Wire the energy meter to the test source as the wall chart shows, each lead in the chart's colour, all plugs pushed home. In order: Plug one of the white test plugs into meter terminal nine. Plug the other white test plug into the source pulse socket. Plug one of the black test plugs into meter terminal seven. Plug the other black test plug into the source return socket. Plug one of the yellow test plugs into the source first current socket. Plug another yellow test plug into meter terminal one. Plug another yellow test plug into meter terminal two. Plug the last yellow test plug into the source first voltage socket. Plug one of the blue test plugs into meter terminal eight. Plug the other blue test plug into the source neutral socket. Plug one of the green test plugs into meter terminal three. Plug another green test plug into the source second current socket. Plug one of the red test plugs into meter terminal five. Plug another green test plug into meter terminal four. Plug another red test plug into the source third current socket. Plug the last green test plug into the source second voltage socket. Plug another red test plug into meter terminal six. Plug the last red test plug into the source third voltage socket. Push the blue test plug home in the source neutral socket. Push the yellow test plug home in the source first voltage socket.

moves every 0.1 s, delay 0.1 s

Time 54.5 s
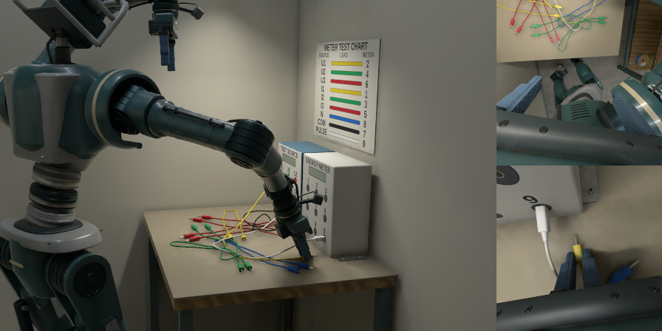C511 R542631605537592515537500407011e502545534 L449508626505599486501486401110e384469672

hold
hold
R497494500
R492485499
R486470498
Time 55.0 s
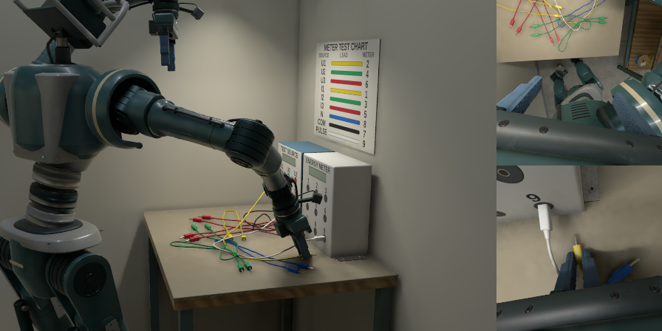C511 R540629605537592515537500407011e502544533 L449508626505599486501486401110e384470672

R479457498
R473448499
R468443501
R465441505499501500500
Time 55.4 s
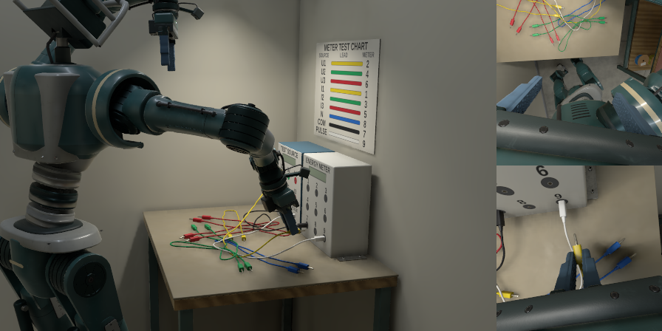C511 R532613605537591515537501407011e499536527 L449508626505599486501486401110e384470672

R464442510499502500500
R464445517500503500500
R465449525500504501500
R471459538500506501500
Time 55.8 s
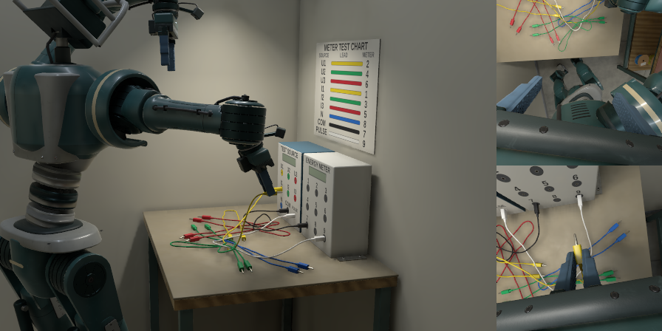C511 R515586610538591514533500406011e498533526 L449508626505599486501486401110e384470672

R482472550500506501500e529528571
R504493556500505500500e521524570
R525514553e510518554
R539528542e503515532
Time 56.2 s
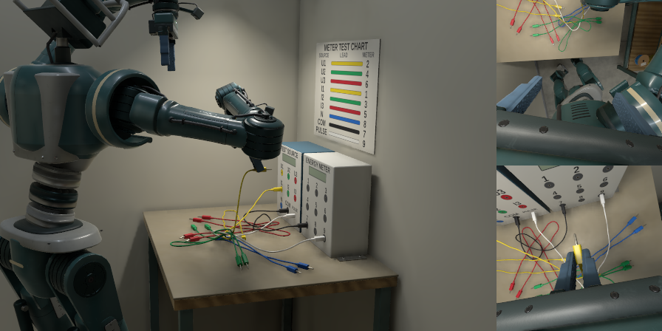C511 R512577631538592510526500403011e509543551 L449508626505599486501486401110e384469672

R546533532501500500500e500513521
R544530521e499511512
R537524513e499508508
R525517508e500503505
